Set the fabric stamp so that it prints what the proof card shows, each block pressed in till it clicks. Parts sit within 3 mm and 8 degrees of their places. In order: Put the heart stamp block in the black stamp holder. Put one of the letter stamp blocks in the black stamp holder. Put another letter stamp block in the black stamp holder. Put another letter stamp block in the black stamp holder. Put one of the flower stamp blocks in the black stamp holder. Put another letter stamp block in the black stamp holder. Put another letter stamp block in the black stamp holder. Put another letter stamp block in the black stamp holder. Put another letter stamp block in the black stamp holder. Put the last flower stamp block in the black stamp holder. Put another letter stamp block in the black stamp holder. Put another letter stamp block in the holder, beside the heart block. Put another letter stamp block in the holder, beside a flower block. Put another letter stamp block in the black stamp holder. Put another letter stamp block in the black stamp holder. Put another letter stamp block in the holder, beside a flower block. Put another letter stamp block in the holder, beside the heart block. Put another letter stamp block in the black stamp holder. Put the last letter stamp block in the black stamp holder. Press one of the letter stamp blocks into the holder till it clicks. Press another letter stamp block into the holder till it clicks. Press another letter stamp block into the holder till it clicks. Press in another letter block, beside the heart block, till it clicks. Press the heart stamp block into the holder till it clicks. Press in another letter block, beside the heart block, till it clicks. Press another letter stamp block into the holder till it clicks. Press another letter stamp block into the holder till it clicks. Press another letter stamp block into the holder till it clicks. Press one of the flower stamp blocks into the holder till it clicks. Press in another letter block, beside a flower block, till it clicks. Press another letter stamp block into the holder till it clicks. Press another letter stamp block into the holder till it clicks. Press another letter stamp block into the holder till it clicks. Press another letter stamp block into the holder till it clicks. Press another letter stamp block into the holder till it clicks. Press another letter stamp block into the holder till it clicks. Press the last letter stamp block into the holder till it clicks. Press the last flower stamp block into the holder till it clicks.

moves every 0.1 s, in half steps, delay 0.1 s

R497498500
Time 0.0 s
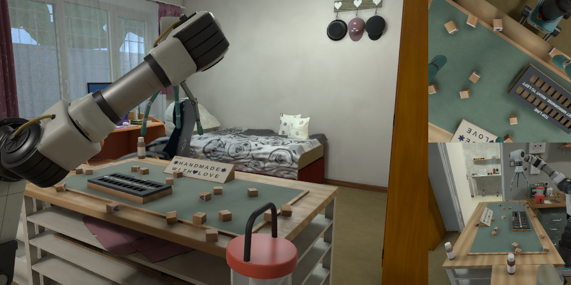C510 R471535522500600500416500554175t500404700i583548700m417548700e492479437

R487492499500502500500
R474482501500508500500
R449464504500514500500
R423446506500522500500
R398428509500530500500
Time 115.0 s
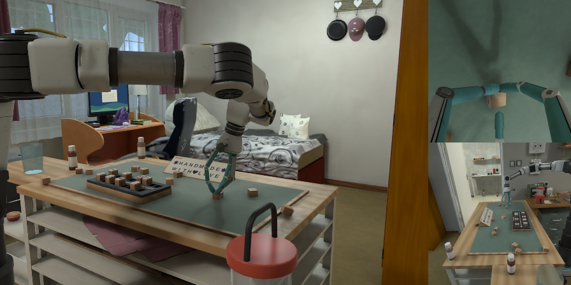C510 R503586532471595515445471578026t500493699i506503699m461522699e506493437

R508472480518498549500
R507478475519498550500
R505488472519498548500
R505496472519498543500
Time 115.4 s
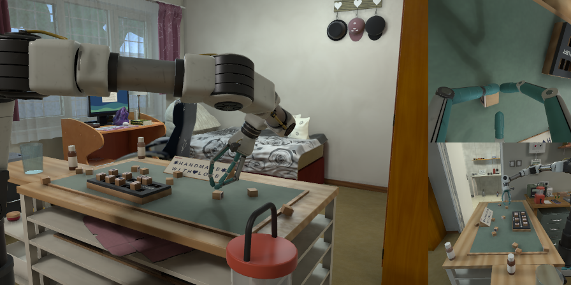C510 R503581530448583522453451574026t500493699i506503699m461522699e507499433

R501502474514498534500
R500506480510500525500
R498506487506500515500
hold
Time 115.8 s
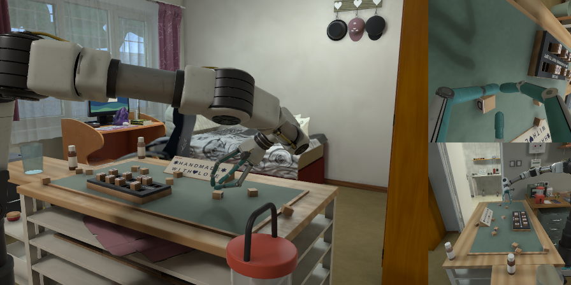C510 R503581526434570527463438570026t500493699i506503699m461522699e506506431

hold
hold
hold
R500504510
R504512519
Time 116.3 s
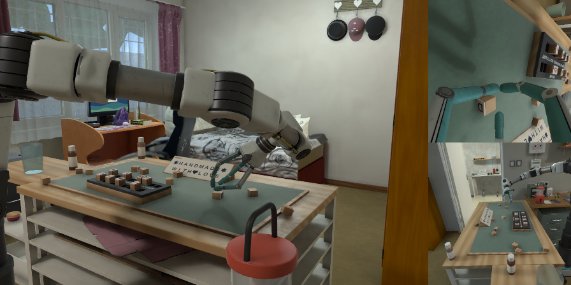C510 R503581526432568528465437569026t500493699i506503699m461522699e506507431

R508522529
R508530529
R506534523
R501536512
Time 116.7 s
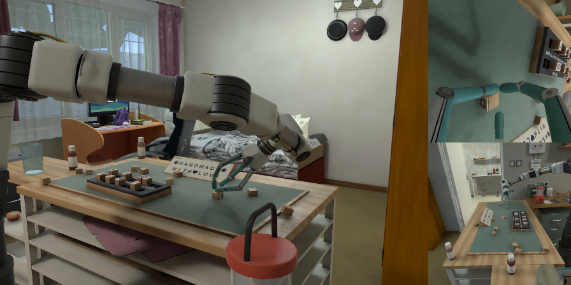C510 R504584530432568528465437569026t500493699i506503699m461522699e505509437

R499532506
R498526504
R498516501
R496508501
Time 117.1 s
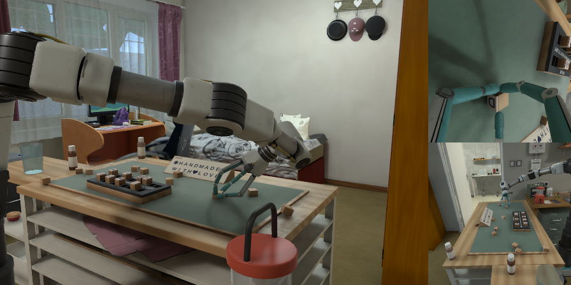C510 R505590531432568528465437569026t500493699i506503699m461522699e503513441

hold
hold
hold
Rm503498500
Rm502499501
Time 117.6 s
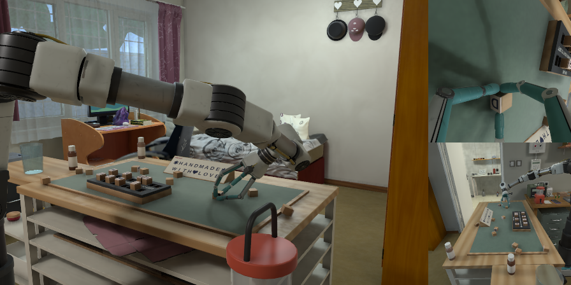C510 R505591532432568528465437569026t500493699i506503699m461522699e503514442

Rm502499501
Rm502499501
Rm502499501
Rm502499501
Rm502499501
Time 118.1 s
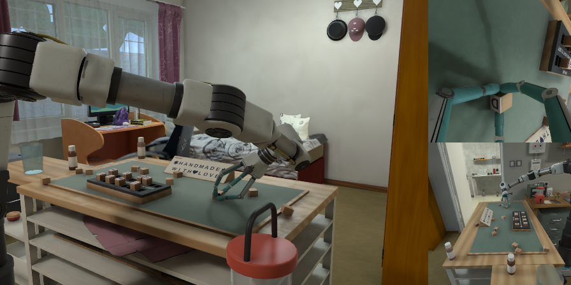C510 R505591532432568528465437569023t500493699i506503699m465520701e503514442

Rm503499501
Rm503498500
Rm504498500
Rm504498500
hold
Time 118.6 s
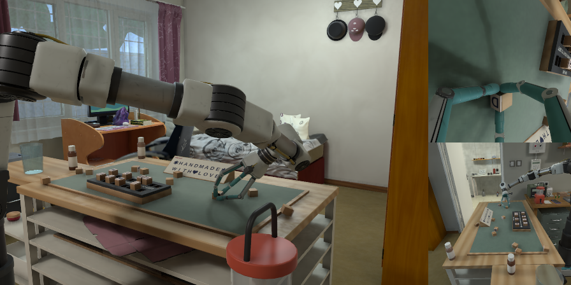C510 R505591532432568528465437569021t500493699i506503699m468518702e503514442

Rt500501500i499500500m504498500
Ri498500500
R497494500t500502500
R497480500502498499500i497500500
R491462501505496497500
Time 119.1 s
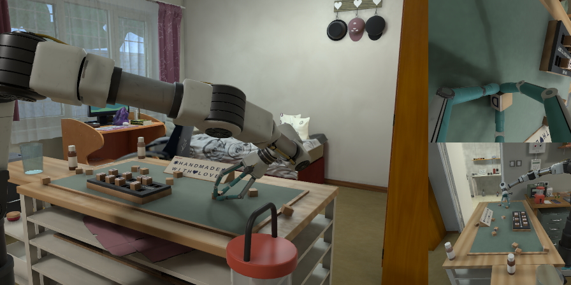C510 R505591532432568528465437569020t500493700i506503700m470518702e503514442

R473440510516486491500
R447428523527474483500
R416428541546454472500
R389432558564438462500
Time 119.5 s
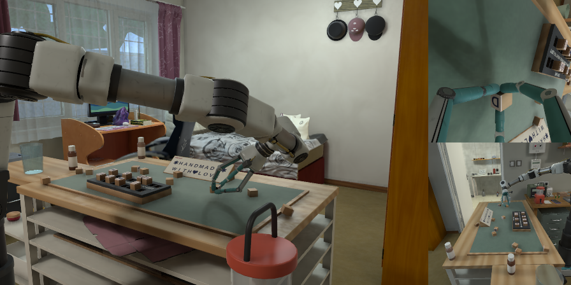C510 R503585533433569528459434563019t500494700i506504700m469518702e504510438

R370446566577422452500
R362454569585412447500e503486498
R364464568587406443500
R367470565586402441500
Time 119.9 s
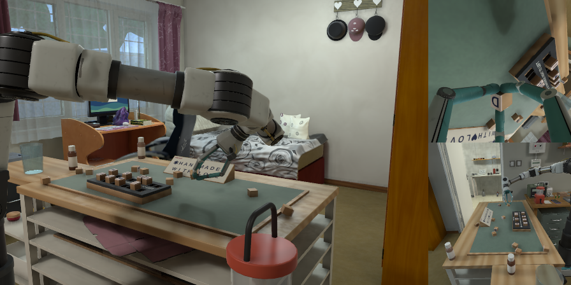C510 R485576542438573530428432516019t500494700i506504700m469518702e505506435

R372476565585398439500
R373480564582398436500
R373484564579396436500
R373486564578396434500
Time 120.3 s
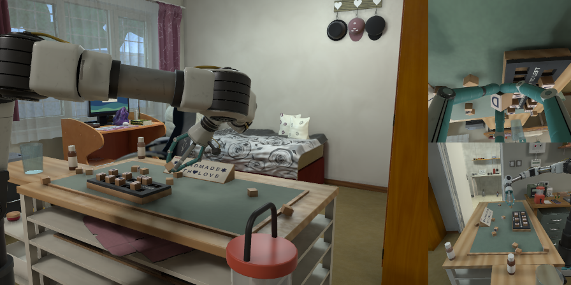C510 R466573553445577533421466449019t500494700i506504700m469518702e505505440

R369486564575394434500
R366490567573392433500e479496577
R359492571567394435500
R358496572561400437500
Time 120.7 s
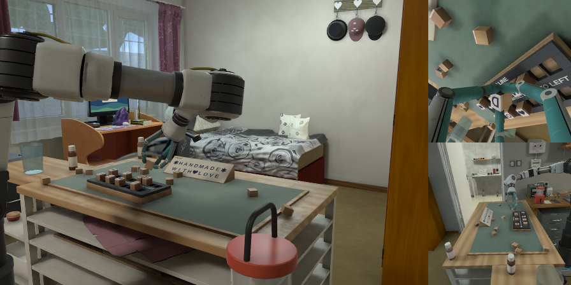C510 R447572563453580537461518410019t500494700i506504700m469518702e502506450

R362500569551414444500
R377506561541432454500
R407512545527454469500
R438516530518472480500
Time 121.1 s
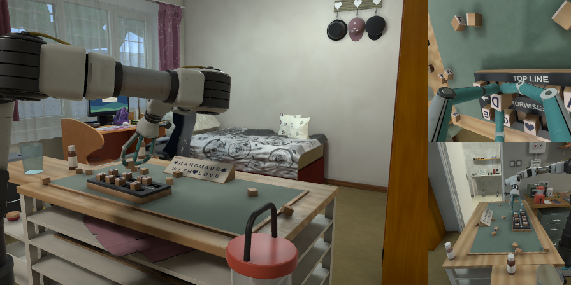C510 R426572574459582539516549414019t500494700i506504700m469518702e496504466

R467514516
R485508506505494497500
hold
hold
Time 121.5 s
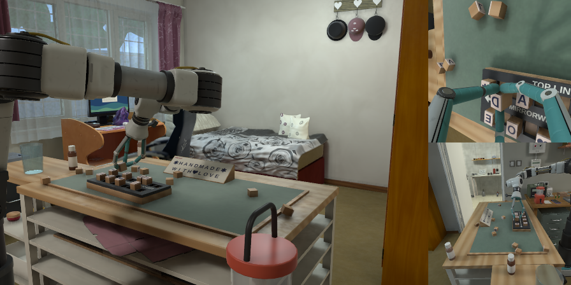C510 R419574578461583541531553421019t500494700i506504700m469518702e492505472

hold
R494508499498500497500
R493518497497500495500
R494526499
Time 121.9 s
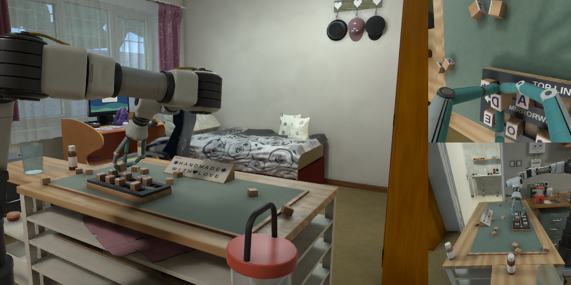C510 R419575578461583540532553421019t500494700i506504700m469518702e492505472

R497528500497500495500
R497524500
R497516500
R493510500
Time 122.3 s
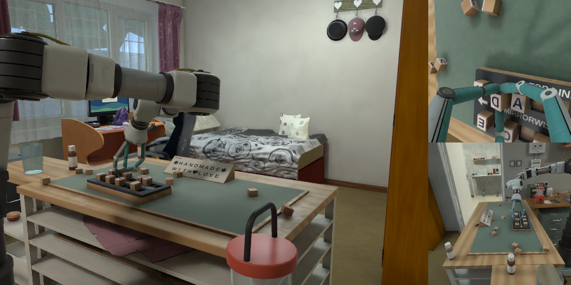C510 R419580578463584539533551420019t500494700i506504700m469518702e491506474

R491506501
R489504498
R490502497501500502500
R497506495501500512500
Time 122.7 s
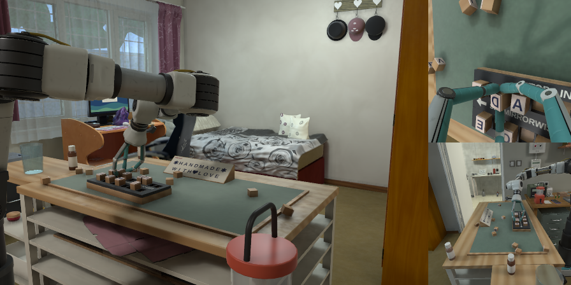C510 R418581578463584539533551420019t500494700i506503700m469518702e490507475

R505510497500500524500
R510518497501500539500
R515522497501498543500t500501499i499501499
R512518496503500535500
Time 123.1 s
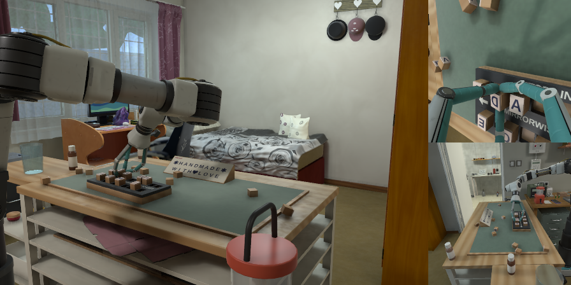C510 R418582578453579539526555420019t500493700i506503700m470517702e491512471

hold
R499504498t500502499i499501500
hold
Rt500503500
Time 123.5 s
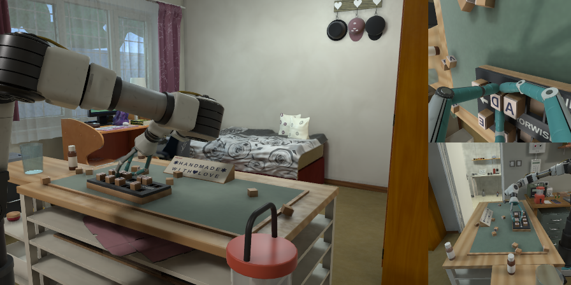C510 R419583577444573540519558421019t500493699i507503699m470518702e492521466

hold
Rt500501500m495503500
Ri497500500
Rm494503501
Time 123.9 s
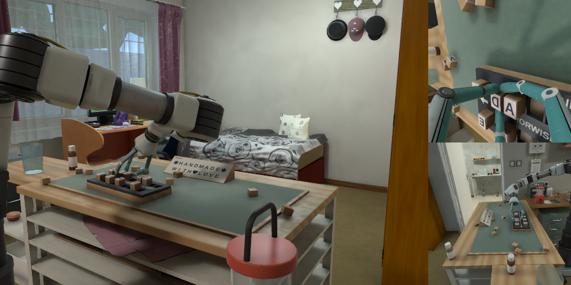C510 R419583578444572540519558421021t500494700i506503700m468519702e492521466

Ri496500499m495503500
hold
hold
Ri496501499
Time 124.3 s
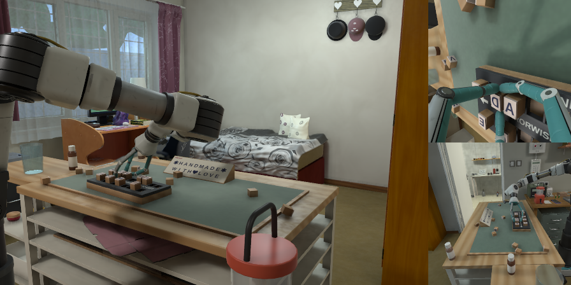C510 R419583577444572540519558421025t500493700i506503700m462523702e492521466

Ri497502499
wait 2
R498484501
R504468502
R525452497497502500500
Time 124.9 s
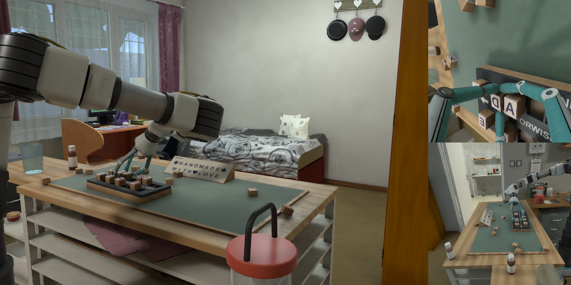C510 R419583578444572540519558421025t500494699i505504699m462523702e492521466

R551448488493504497500i498499500
R587454477488508494500i500498500m500500499e528454470
R616464469484510492500i502498500m498501499e530452463
R634474463479514491500e529450462
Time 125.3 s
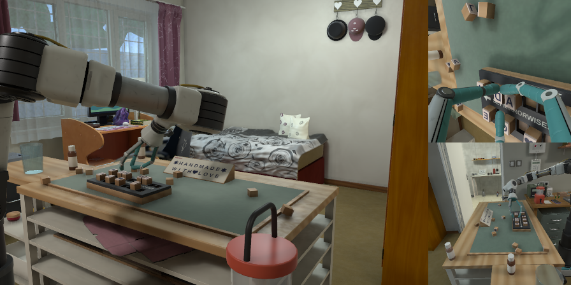C510 R428576576446575539518555419025t500494699i504504699m462523702e494516464

R641480460475516489500i501499500m498500499
R644484461473518487500m499500499
R643486459472520485500
R643490459471522484500m501500499
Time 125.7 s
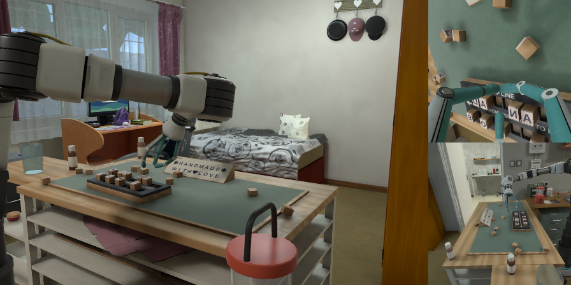C510 R451574570453582533514543411027t500494699i505504699m460523701e499509459

R642490462470524482500m501499499
R642494462469526481500m501499499
R642496462469528481500
R641498460470528479500
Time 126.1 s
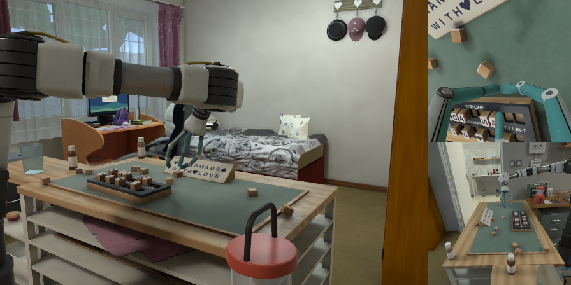C510 R474573564465590525505528404026t500494699i505504699m461522699e500502457

R641498460472528478500
R641500460474528477500
R642502462475528476500
R641506460476528477500
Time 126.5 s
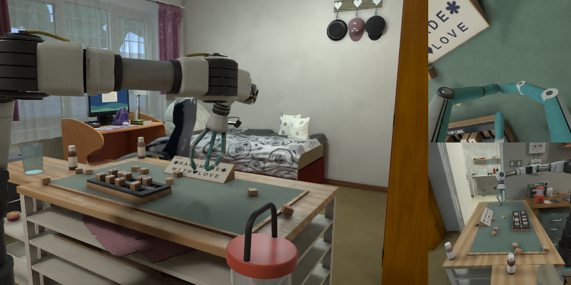C510 R498574557478596515492514401025t500494699i505504699m461522699e500497458

R642508462478526476500
R641512460480524480500
R640516461483522480500
R631520463487520482500
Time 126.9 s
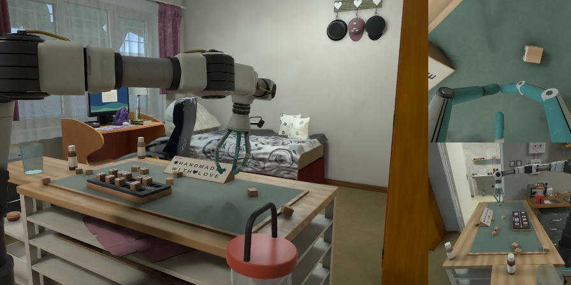C510 R522576551490599506480504402025t500494699i505504699m461522699e499495462

R618522465488516484500
R592520471492512489500
R567518477494508492500
R537512486
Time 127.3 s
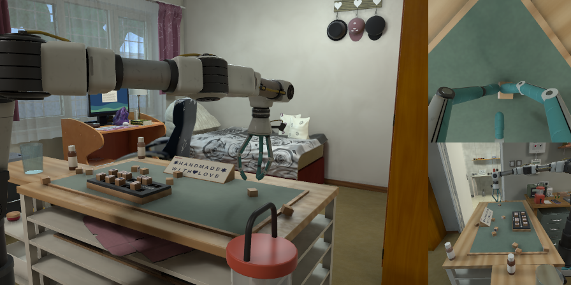C510 R540580546497600501472500404025t500494699i505504699m461522699e495497468

R517504493
R504500495499500496500
hold
hold
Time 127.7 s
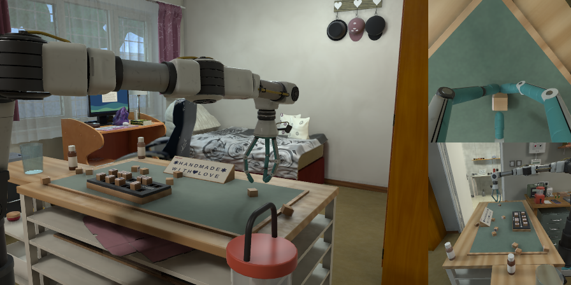C510 R545581545499600500470500404025t500494699i505504699m461522699e493498472

hold
R484502494
R473510493
R464520491500502500500
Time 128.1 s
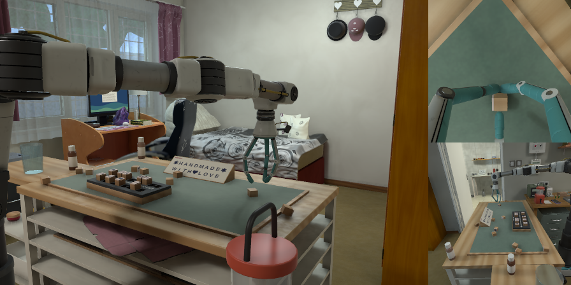C510 R544582545500600500470500404025t500494699i505504699m461522699e494498471

R463528490
R471532494
R479534495
R488530497
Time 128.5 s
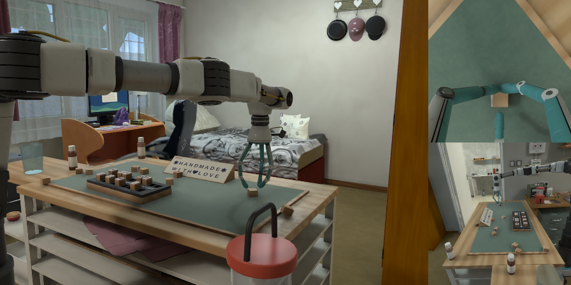C510 R540586544500600500470500405025t500494699i505504699m461522699e496499466

R490526497
hold
R493508497
hold
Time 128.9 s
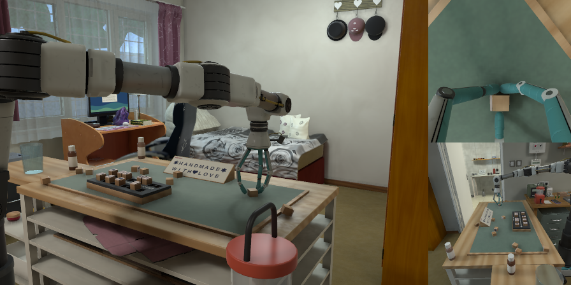C510 R539591544500600500470500405025t500494699i505504699m461522699e496501466

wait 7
Rm503498501
Rm502499501
Rm502499501
Rm502499501
hold
Rm502499501
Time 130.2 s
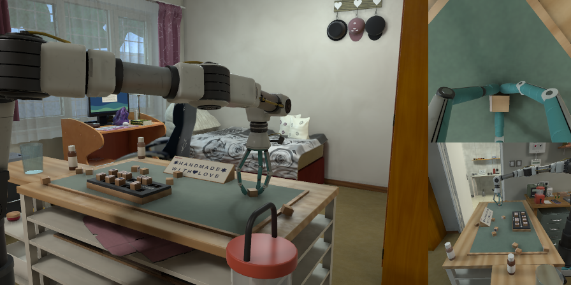C510 R539591544500600500470500405023t500494699i505504699m464520701e496501466

Rm503499501
Rm503499501
Rm504498500
Rm504497500
Rm504497500
Rm504497500
hold
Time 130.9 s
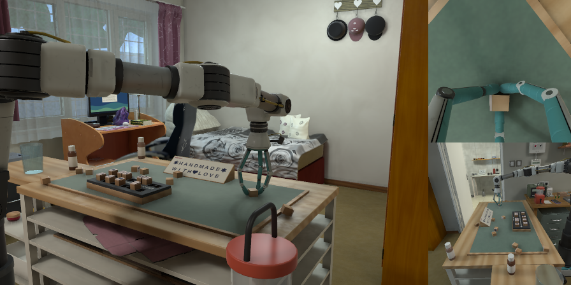C510 R539591544500600500470500405020t500493700i506504700m469518702e496501466

Ri499499500
R496492498
R496478498i498498500
R493464497500496500500
R488456497500470500500i498499499m504498499
R480458497498438501500
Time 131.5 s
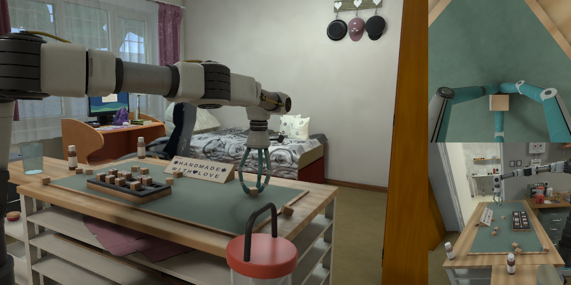C510 R538589544500600500470500405020t500493700i506503700m469517702e497500465

R473472497496404501500
R467490499494384502500e496492505
R469508498495378503500e495500506
R474522499496386505500
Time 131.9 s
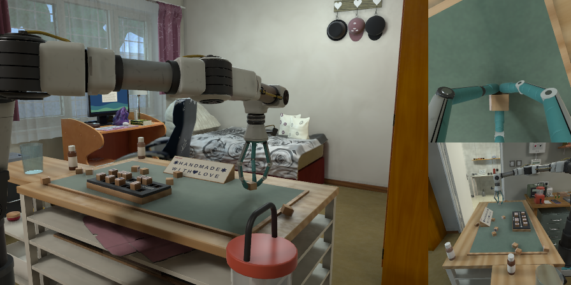C510 R536585543500600498510498401019t500493700i506503700m470517702e497497464

R482530498498414504500
R487538499498446501500
R492528499
R496516498500490500500
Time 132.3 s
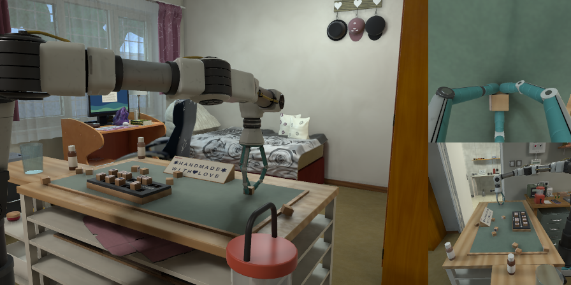C510 R533589543499600496558497419019t500493700i506503700m470517702e497499465

hold
hold
hold
hold
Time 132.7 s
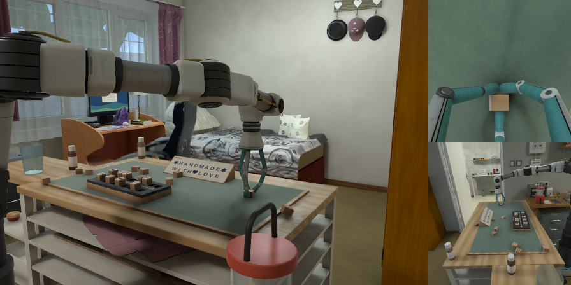C510 R533591543499600496562497421019t500493700i506503699m469517702e497500465

hold
Rt500501500i500501500m495503500
Ri500502500
Rm494503501
Ri500499500m497502500
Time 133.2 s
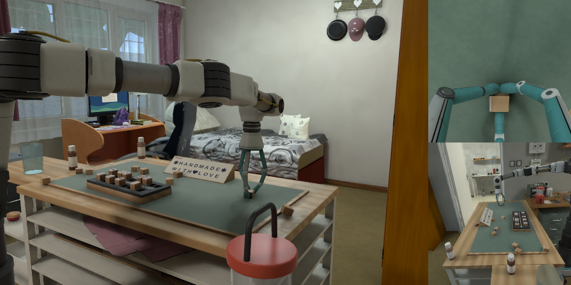C510 R533591543499600496562497421023t500494700i506504700m465520702e497500465

Ri500499500m498501499
Rm498501499
R496496498m498501499
Rm498501499
Rm498501499
Rm499501499
Rm500500499
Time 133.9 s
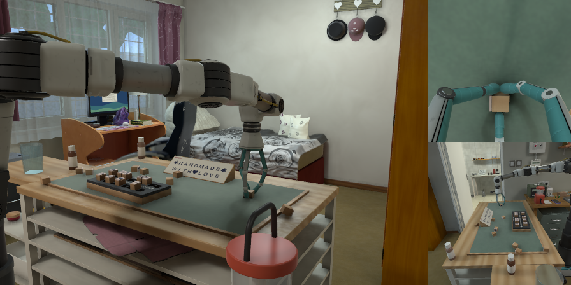C510 R533591543499600496562497421026t500494700i506504700m460523700e497500465

Rm501500499
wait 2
R497480502
R498466504499500498500
R495454506495500486500
R491456504490500473500
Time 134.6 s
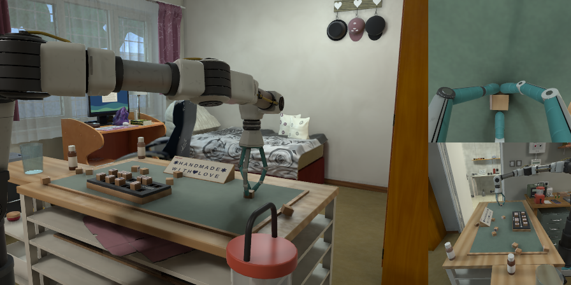C510 R533589543500600496562497421026t500494700i506504700m461522699e497499465

R486462505485500459500
R484468509482500451500
R483474514479500446500
R483480517478498442500
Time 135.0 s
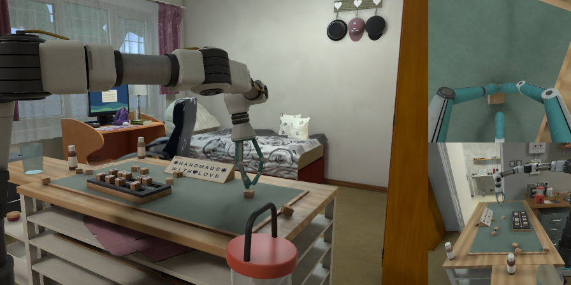C510 R533583544520597489559479422026t500494700i506504700m461522699e496493467

R484486522478498442500
R485490523478498442500
R487498524479500444500
R489502525483500448500
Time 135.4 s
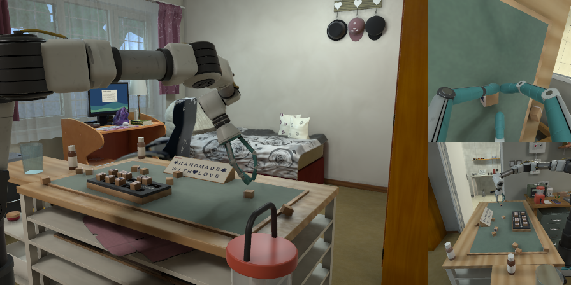C510 R533581546548585478549453427026t500494700i506504700m461522699e490488477

R489506523485500459500
R490508517489500468500
hold
hold
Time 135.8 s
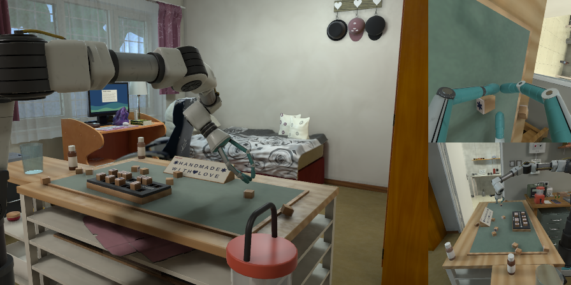C510 R533581550566570472537438431026t500494700i506504700m461522699e481490488

hold
hold
hold
hold
R492504489
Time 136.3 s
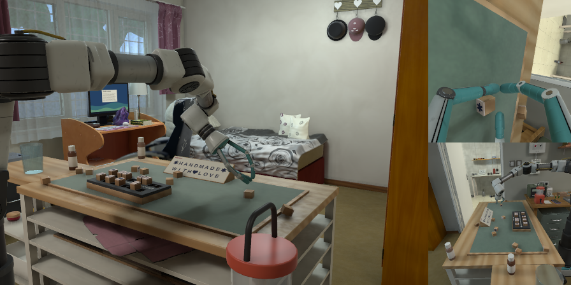C510 R533581550567568472535437431026t500494700i506504700m461522699e479492490

R488512479499502498500
R485522469
R485530469499504498500
R487536475
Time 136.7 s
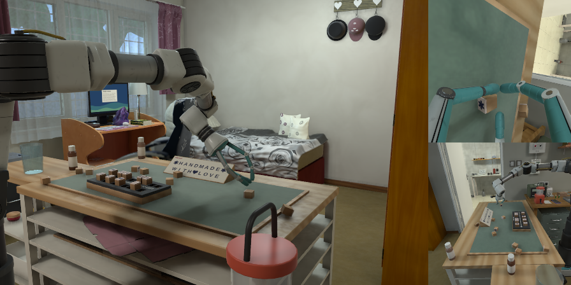C510 R532583548568568472535436431026t500494700i506504700m461522699e480492489

R490536485
R493534490
R494526495
R495516496
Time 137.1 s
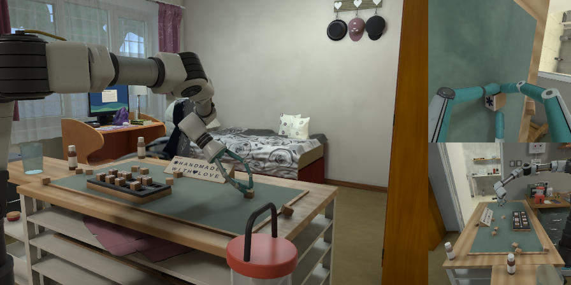C510 R531589544567568470534436431026t500494700i506504700m461522699e481495488

hold
hold
hold
hold
